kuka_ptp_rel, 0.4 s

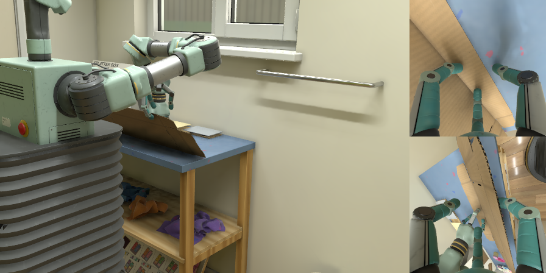R joints 107 18 -89 119 -132 113 114, 454 -24 174, 39 -1 -92, -58 77 -25, 75, tips 0 -45 147, 41 23 147, -38 23 147. L joints 85 21 -87 75 -131 111 17, 580 113 18, -1 0 -100, 100 -1 -1, 62, tips 0 39 147, 34 -20 147, -33 -20 147. Torso joints 261. Base. Camera -593 -1152 483, 73 63 -26, 66 -75 2

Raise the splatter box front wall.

R: PTP_REL {A1 -0.03, A2 -0.03, A3 -0.01, A4 -0.04, A5 -0.05, A6 -0.01, A7 -0.01}
R: GRIP(70.8)
R: SET_index({index_x -2.1, index_y -0.8, index_z -1.0})
L: PTP_REL {A1 0.98, A2 -0.33, A3 -0.22, A4 -0.72, A5 0.63, A6 0.89, A7 -0.83}
L: GRIP(61.7)
L: SET_index({index_x -1.5, index_y 0.9, index_z -1.0})
L: SET_middle({middle_x -1.1, middle_y 0.0, middle_z 0.0})
